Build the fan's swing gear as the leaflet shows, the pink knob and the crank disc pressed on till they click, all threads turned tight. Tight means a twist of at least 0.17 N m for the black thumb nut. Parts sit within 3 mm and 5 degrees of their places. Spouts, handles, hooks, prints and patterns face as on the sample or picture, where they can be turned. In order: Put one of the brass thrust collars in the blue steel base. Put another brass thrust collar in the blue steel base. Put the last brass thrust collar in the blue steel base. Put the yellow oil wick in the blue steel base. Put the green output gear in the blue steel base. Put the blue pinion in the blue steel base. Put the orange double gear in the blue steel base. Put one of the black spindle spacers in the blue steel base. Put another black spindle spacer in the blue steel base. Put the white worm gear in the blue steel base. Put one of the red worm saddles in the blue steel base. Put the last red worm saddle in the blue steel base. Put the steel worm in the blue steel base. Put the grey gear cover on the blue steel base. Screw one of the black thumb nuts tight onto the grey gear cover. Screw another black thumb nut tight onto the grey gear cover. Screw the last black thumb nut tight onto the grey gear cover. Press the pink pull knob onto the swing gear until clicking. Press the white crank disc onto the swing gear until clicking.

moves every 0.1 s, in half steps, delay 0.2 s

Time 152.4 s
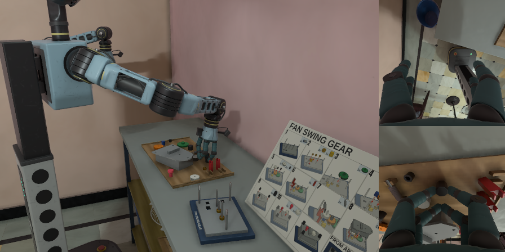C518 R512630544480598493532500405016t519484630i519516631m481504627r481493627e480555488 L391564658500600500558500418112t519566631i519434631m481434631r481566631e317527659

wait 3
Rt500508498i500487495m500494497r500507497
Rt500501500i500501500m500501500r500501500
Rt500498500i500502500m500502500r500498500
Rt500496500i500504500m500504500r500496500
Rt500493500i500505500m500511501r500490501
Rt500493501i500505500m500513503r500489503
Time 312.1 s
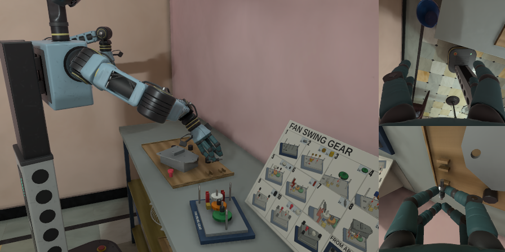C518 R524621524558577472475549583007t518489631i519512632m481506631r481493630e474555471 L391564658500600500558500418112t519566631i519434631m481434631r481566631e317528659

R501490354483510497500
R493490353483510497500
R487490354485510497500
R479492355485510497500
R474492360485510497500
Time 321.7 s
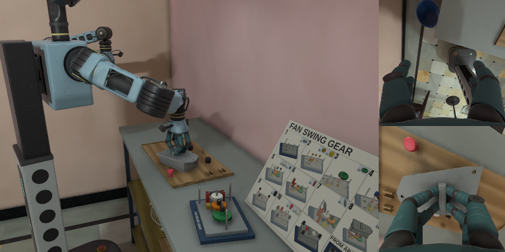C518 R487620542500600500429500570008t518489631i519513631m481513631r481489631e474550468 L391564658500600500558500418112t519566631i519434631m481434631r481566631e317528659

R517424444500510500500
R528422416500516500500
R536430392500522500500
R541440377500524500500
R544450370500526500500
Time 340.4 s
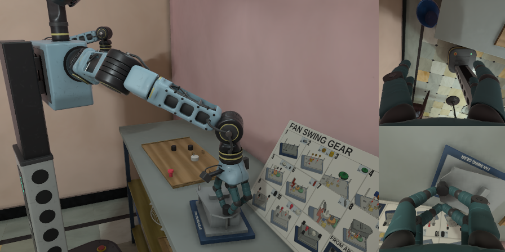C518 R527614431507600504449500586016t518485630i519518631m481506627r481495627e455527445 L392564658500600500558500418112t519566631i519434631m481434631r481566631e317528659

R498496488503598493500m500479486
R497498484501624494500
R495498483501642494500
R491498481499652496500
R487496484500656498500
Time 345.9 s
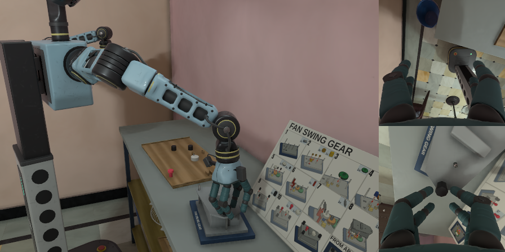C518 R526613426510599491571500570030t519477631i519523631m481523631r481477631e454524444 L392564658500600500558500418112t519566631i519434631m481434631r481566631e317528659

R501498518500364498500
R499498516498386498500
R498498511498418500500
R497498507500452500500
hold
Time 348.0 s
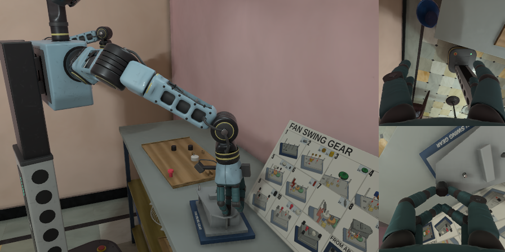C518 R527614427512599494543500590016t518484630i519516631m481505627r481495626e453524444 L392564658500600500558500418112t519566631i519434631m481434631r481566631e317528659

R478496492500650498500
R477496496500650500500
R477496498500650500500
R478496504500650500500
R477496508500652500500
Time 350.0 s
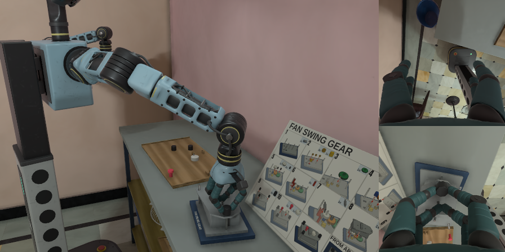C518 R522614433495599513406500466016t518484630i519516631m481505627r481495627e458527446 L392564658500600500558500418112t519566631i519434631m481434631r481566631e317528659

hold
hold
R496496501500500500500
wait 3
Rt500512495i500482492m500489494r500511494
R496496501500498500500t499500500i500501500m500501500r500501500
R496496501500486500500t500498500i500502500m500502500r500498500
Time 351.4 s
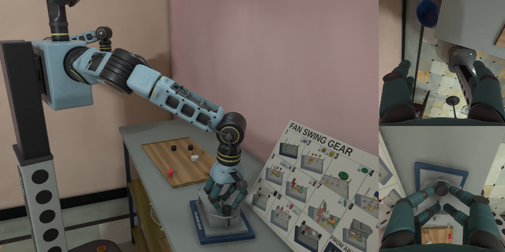C518 R521614433495599513406500466025t518479631i519521631m481510627r481490627e457527446 L392564658500600500558500418112t519566631i519434631m481434631r481566631e317528659

R487498484500356500500m500505501r500495501
R489498482500352500500m500503501r500497501
R495498481500350500500m500502501r500498501
R496500478500350500500
R500498480500350500500
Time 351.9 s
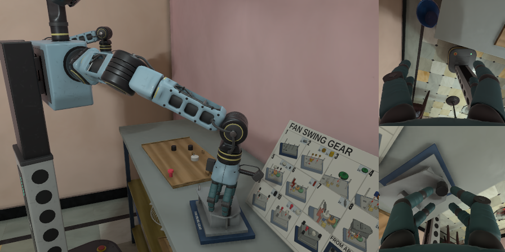C518 R519614430487599503477500403030t518477631i519523631m481522631r481478630e458528447 L392564658500600500558500418112t519566631i519434631m481434631r481566631e317528659

R505498481500350500500
R509498482500350500500
R512498486500350500500
R514498489500352500500
R517498493500352500500
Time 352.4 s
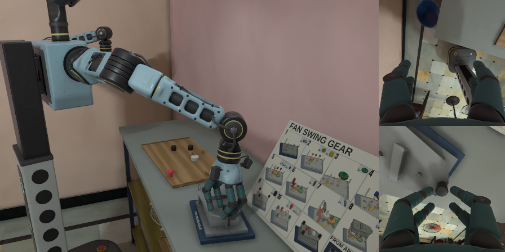C518 R520614426491599490572500431030t518477631i519523631m481523631r481477631e457527446 L392564658500600500558500418112t519566631i519434631m481434631r481566631e317528659

R518498499500350500500
R518498501500350498500
R517498507500350498500
R516498509500350498500
R515498514500350500500
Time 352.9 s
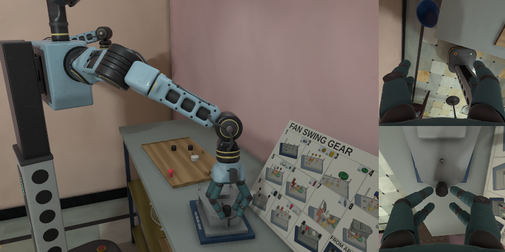C518 R524614425502599487599500516030t518477631i519523631m481523631r481477631e455524445 L392564658500600500558500418112t519566631i519434631m481434631r481566631e317528659

R511498514498350500500
R507498517500352500500
R503498518500356498500
R501498516500374498500
R498498514500398498500
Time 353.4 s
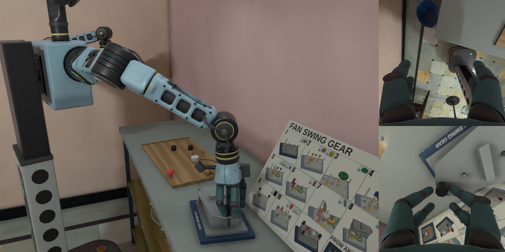C518 R527614428513599496528500596030t518477631i519523631m481523631r481477631e454523444 L392564658500600500558500418112t519566631i519434631m481434631r481566631e317528659

R498498511500436500500
R497498507500466500500
hold
hold
hold
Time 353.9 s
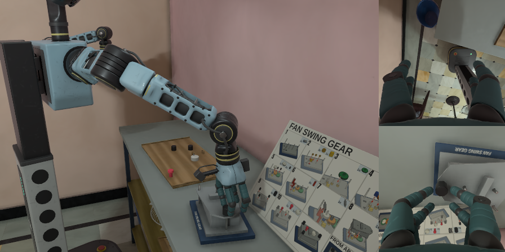C518 R527614431513599504473500596030t518477631i519523631m481523631r481477631e453524444 L392564658500600500558500418112t519566631i519434631m481434631r481566631e317528659

hold
Rt500509500i500495500m500495500r500505500
hold
Rt500504500i500495500m500495500r500505500
R498498500500502500500t500498500i500495500m500495500r500505500
R498498498500514500500i500499500m500495500r500505500
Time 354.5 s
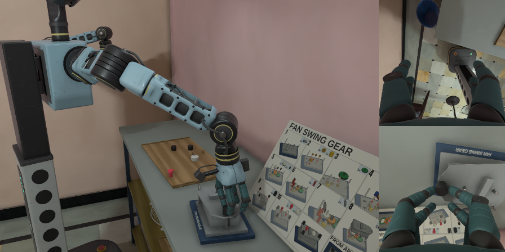C518 R527614430513599504472500596020t518483631i519519631m481519631r481481631e453524444 L392564658500600500558500418112t519566631i519434631m481434631r481566631e317528659

R497498496500532500500t500510497i500488496m500488496r500512496
R498498490500562500500t500519492i500475488m500477488r500522488
R498498486500592500500t500525489i500467481m500471482r500529482e496498499
R495498483500618500500t500523489m500479486r500521486
R491496481500636498500i500467480m500480487
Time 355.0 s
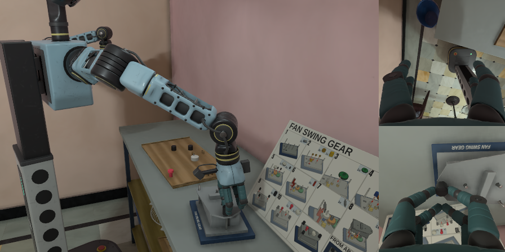C518 R527614430514599501492500600016t518484630i519517631m481505627r481494627e453524444 L392564658500600500558500418112t519566631i519434631m481434631r481566631e317528659

R487496484500644498500r500520488
R485496484500648498500
R481496487500650500500
R480496489500650500500
R477496494500652500500
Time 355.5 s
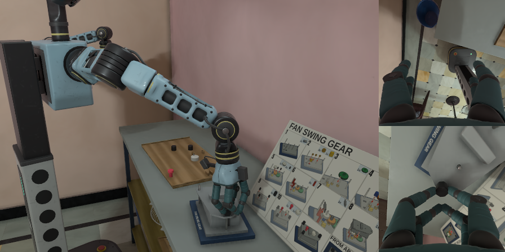C518 R526614426510599491568500573016t518484630i519516631m481505627r481495626e454524444 L392564658500600500558500418112t519566631i519434631m481434631r481566631e317528659

R477496498500652500500
R476496502500650500500
R479496506500650500500
R480496512500650500500
R482496513500650500500
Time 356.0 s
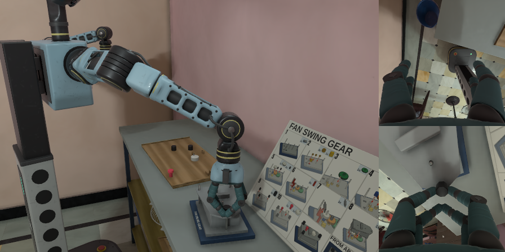C518 R522614425497599487598500478016t518484630i519516631m481505627r481495627e456525445 L392564658500600500558500418112t519566631i519434631m481434631r481566631e317528659

R485496517500650500500
R489496518500650500500
R493496519500650500500
R498496521500650500500
R501496520500650500500
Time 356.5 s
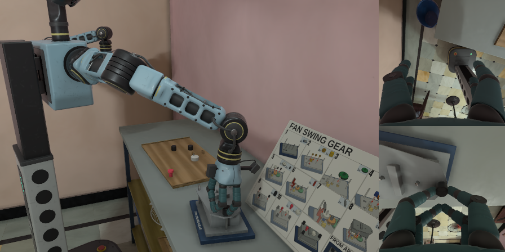C518 R519614428487599496532500405016t518484630i519516630m481505627r481495627e458527447 L392564658500600500558500418112t519566631i519434631m481434631r481566631e317528659

R505496519500650500500
R509496517500650500500
R513496514500646500500
R512496510500626500500
R509496506500602500500
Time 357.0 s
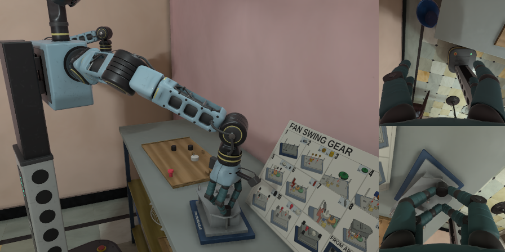C518 R520614432490599510428500431016t518484630i519516630m481505627r481495627e458528447 L392564658500600500558500418112t519566631i519434631m481434631r481566631e317528659

R505496503500564498500t501523489i499467481
R500496502500534498500
hold
hold
hold
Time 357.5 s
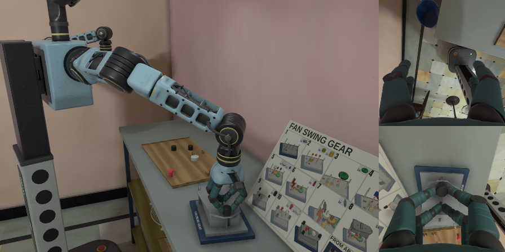C518 R522614434497599514402500480016t519484630i519516631m481505627r481495627e457526446 L392564658500600500558500418112t519566631i519434631m481434631r481566631e317528659

hold
Rt500512496i500482493m500489495r500511495
R496496499500498500500t499500500i500501500m500499500r500499500
R496496499500486500500t500498500i500502500m500502500r500498500
R494498499500468500500t500496500i500504500m500504500r500496500
R489498498500438500500t500495500i500506500m500510501r500491501
R485498495500408500500t500494500m500512503r500489503
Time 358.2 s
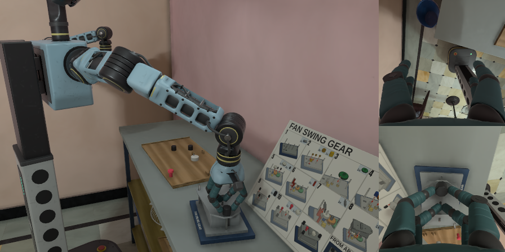C518 R522614434497599514402500479020t518482631i519518631m481506627r481493627e457526446 L392564658500600500558500418112t519566631i519434631m481434631r481566631e317528659

R484498491500382500500t500498500i500502500m500511503r500489503
R485498486500366500500m500508502r500492502
R487498484500356500500m500505501
R489500482500352500500r500497501
R493498481500350500500m500502501r500498501
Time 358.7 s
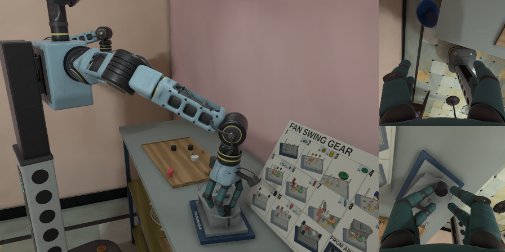C518 R519614432489599508440500420030t518477631i519523631m481520630r481480630e458528447 L392564658500600500558500418112t519566631i519434631m481434631r481566631e317528659

R497498480500350500500
R500498480500350500500
R505498481500350500500
R509498482500352500500e488494492
R514498485500352500500
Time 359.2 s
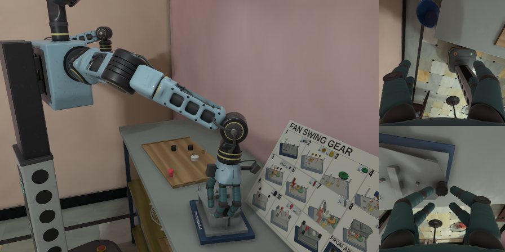C518 R519614428487599495538500408029t518477631i519523631m481523631r481477631e458527447 L392564658500600500558500418112t519566631i519434631m481434631r481566631e317528659

R514498489500352500500
R517498493500350500500
R518498497500350500500
R518498501500350500500
R517498507500350500500
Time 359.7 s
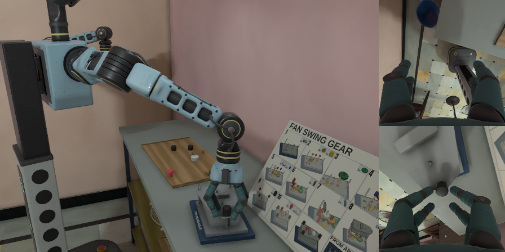C518 R522614425498599487599500485029t518477631i519523631m481523631r481477631e456526445 L392564658500600500558500418112t519566631i519434631m481434631r481566631e317528659

R516498509500350500500
R515498514500350498500
R511498514500350498500
R507498517500352498500
R503498520500356500500
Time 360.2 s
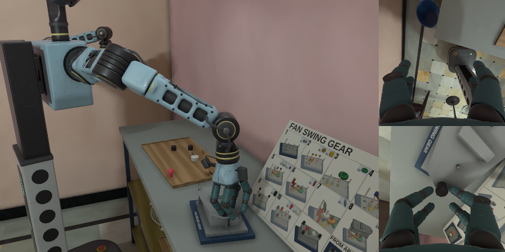C518 R526614426511599491564500577029t518477631i519523631m481523631r481477631e454524444 L392564658500600500558500418112t519566631i519434631m481434631r481566631e317528659

R501498518500374500500
R498498514500398500500
R497498509500434498500
hold
R496498503
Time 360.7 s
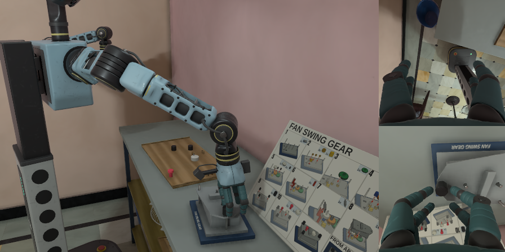C518 R527614430513599503481500598029t518477631i519523631m481523631r481477631e453525444 L392564658500600500558500418112t519566631i519434631m481434631r481566631e317528659

hold
hold
hold
Rt500505500i500495500m500495500r500505500
hold
Rt500505500i500495500m500495500r500505500
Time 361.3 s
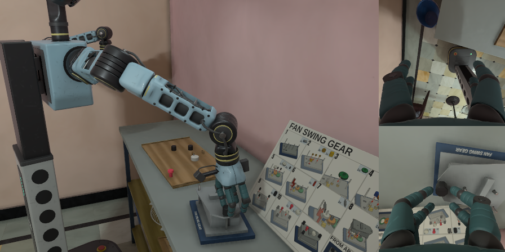C518 R527614431514599504472500596029t518477631i519523631m481523631r481477631e453525444 L392564658500600500558500418112t519566631i519434631m481434631r481566631e317528659

R498498498500502500500t500505500i500495500m500495500r500505500
R498498498500514500500t500499500i500498500m500495500r500505500
R499498496500532500500t500508497i500487495m500488495r500512495
R499498492500562500500t500516493i500475488m500477489r500523489
R498498486500592500500t500523489i500467481m500471482r500529482
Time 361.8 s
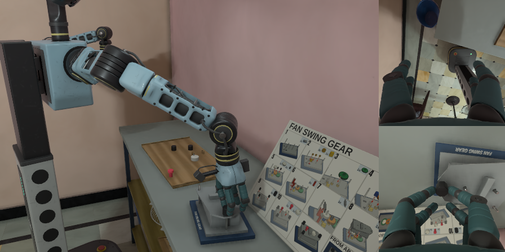C518 R527614430514599504474500597020t518482631i519518632m481516631r481484631e453525444 L392564658500600500558500418112t519566631i519434631m481434631r481566631e317528659

R495496483500618500500m500479486r500521486
R491496481500636500500t500522490i500467481m500479487r500521487
R487496482500644500500
R485496484500648500500
R481496487500650500500
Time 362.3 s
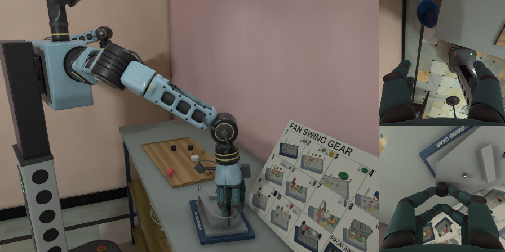C518 R527614427512599494544500590016t518484630i519516631m481505627r481495627e453524444 L392564658500600500558500418112t519566631i519434631m481434631r481566631e317528659

R478496490500650500500
R477496494498650500500
R477496498498650500500
R476496504498650500500
R477496508500650498500
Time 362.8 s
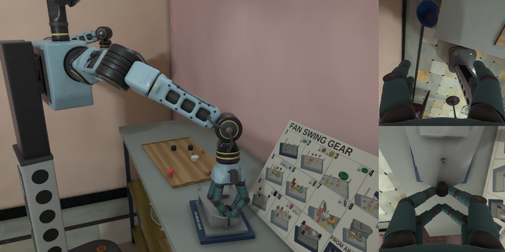C518 R524614425503599487598500520016t518484630i519516631m481505627r481495627e455524445 L392564658500600500558500418112t519566631i519434631m481434631r481566631e317528659

R480496512500652500500
R482496513500652500500
R487496517500650500500
R489496518500650500500
R493496519500650500500
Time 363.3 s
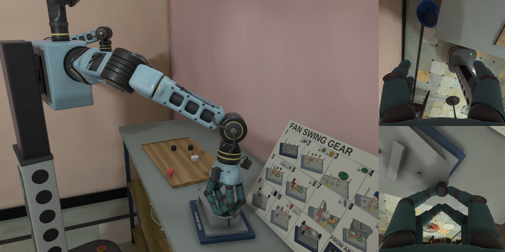C518 R519614427489599492559500419016t518484630i519516631m481505627r481495627e458527446 L392564658500600500558500418112t519566631i519434631m481434631r481566631e317528659

R498496521500650500500
R501496520500650500500
R505496519500650500500
R509496517500650500500
R513496514500644500500
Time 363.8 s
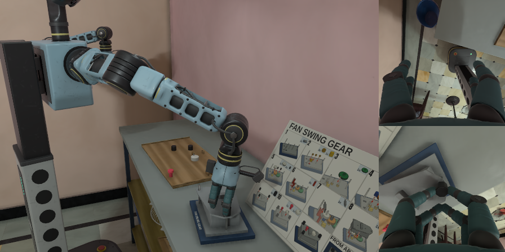C518 R519614431487599504471500404016t518484630i519516631m481505627r481495627e459528447 L392564658500600500558500418112t519566631i519434631m481434631r481566631e317528659

R512496510500626500500
R509496507500600500500e493496493
R505496503500564500500
R502496502500534498500
hold
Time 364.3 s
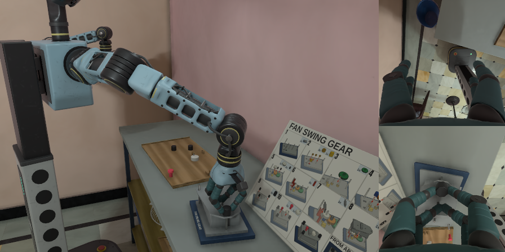C518 R521614433495599514406500466016t518484630i519516631m481505627r481495627e458527447 L392564658500600500558500418112t519566631i519434631m481434631r481566631e317528659

hold
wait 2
R496496501498500500500t500512495i500482492m500489494r500511494
R496496501498498500500t500499500i500499500m500499500r500499500
R494496499500486500500t500498500i500502500m500502500r500498500
R494496499500468500500t500496500i500504500m500504500r500496500
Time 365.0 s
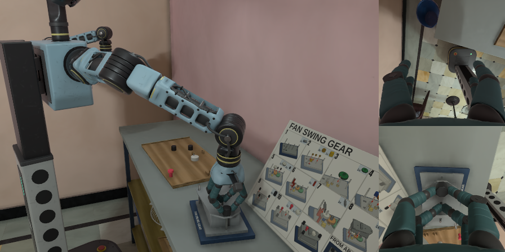C518 R522614434498599514402500481016t518484630i519516631m481505627r481495627e457527446 L392564658500600500558500418112t519566631i519434631m481434631r481566631e317528659

R489498496500438500500t500495500i500506500m500510501r500491501
R487498494500408500500t500494500m500512503r500489503
R484498491500382500500t500498500i500503500m500511503r500489503
R483498487500366500500m500508502r500492502
R485498484500356500500m500505501r500495501
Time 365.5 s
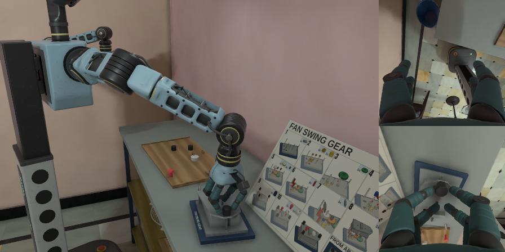C518 R521614433494599513408500461027t518478630i519521631m481512628r481488628e458527446 L392564658500600500558500418112t519566631i519434631m481434631r481566631e317528659

R489498482500352500500t500500501r500497501
R493498481500350500500m500502501r500498501
R497498480500350500500
R502498479500350500500
R505498481500350500500
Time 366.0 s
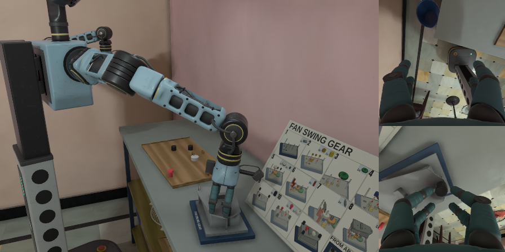C518 R518614430486599502487500401030t518477631i519523631m481522631r481478631e458528447 L392564658500600500558500418112t519566631i519434631m481434631r481566631e317528659

R509498482500350500500
R512498486500350500500
R514498489500352500500
R517498493500352500500
R518498499500350500500
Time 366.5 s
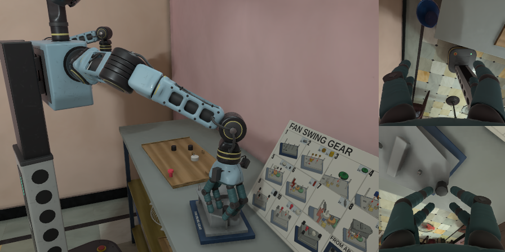C518 R520614426492599489579500438030t518477631i519523631m481523631r481477631e457526446 L392564658500600500558500418112t519566631i519434631m481434631r481566631e317528659

R518498501500350500500
R517498507500350500500
R516498509500350500500
R515498514500350500500
R511498514500350498500
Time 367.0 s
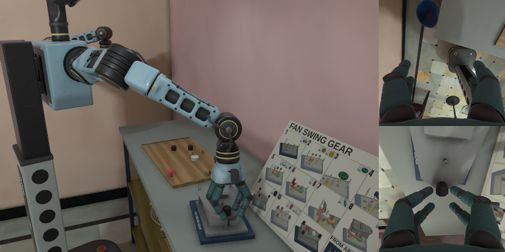C518 R524614425505599487593500536030t518477631i519523631m481523631r481477631e455524445 L392564658500600500558500418112t519566631i519434631m481434631r481566631e317528659

R507498517500352498500
R503498518500356498500
R501498516500374500500
R498498514500398500500
R496500511500434500500
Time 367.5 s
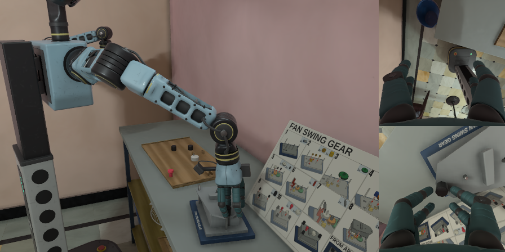C518 R527614428513599496528500596030t518477631i519523631m481523631r481477631e453524444 L392564658500600500558500418112t519566631i519434631m481434631r481566631e317528659

R497498507
hold
hold
hold
hold
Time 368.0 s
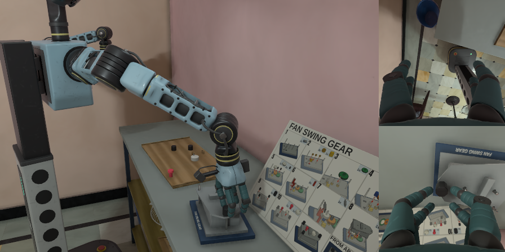C518 R527614430513599504473500596030t518477631i519523631m481523631r481477631e453525444 L392564658500600500558500418112t519566631i519434631m481434631r481566631e317528659

Rt501506500i500490500m500494500r500505500
hold
Rt500506500i500495500m500494500r500505500
R498498498500502500500t500506500i500501500m500494500r500505500
R497498496500514500500t500505498i500493498m500494498r500505498
R499498494500532500500t500513494i500479491m500482492r500518492
